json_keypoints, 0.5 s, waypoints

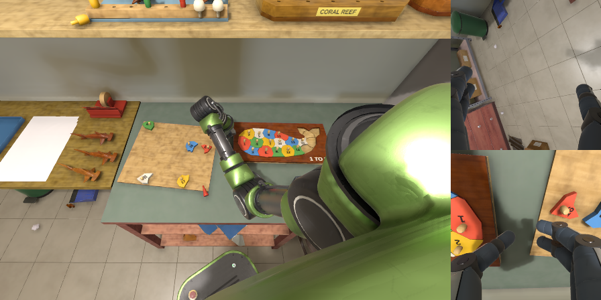R 578 -322 85, 16 -5 -99, 42 91 3, 27, tips 0 -22 146, 12 22 147, -12 21 147. L 189 526 2, 59 14 -80, -72 -36 -60, 126, tips 0 75 145, 12 -74 147, -12 -74 147. Base. Head -32 56. Camera 93 -37 819, 47 -30 -83, -53 -85 0
{"right": {"points": [558.1, -316.1, 203.5, 568.1, -342.8, 84.7, 587.4, -300.4, 85.9], "thumb": [0.0, -22.4, 145.8], "index": [11.5, 21.6, 147.0], "middle": [-11.5, 21.0, 146.6]}, "left": {"points": [117.9, 509.7, 97.5, 136.1, 500.1, -41.5, 241.3, 552.2, 45.5], "thumb": [0.0, 75.2, 145.4], "index": [11.5, -74.1, 146.5], "middle": [-11.5, -74.1, 146.5]}, "base": [0.0, 0.0, 0.000], "head": [-0.557, 0.977]}

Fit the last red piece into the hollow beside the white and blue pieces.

{"right": {"points": [609.2, -258.6, 183.2, 609.7, -282.4, 63.3, 609.4, -235.7, 63.2], "thumb": [0.0, -22.5, 145.8], "index": [11.5, 21.5, 147.0], "middle": [-11.5, 20.3, 146.9]}, "left": {"points": [117.9, 509.9, 97.2, 136.3, 500.3, -41.7, 241.4, 552.4, 45.4]}, "base": [0.0, 0.1, 0.000]}
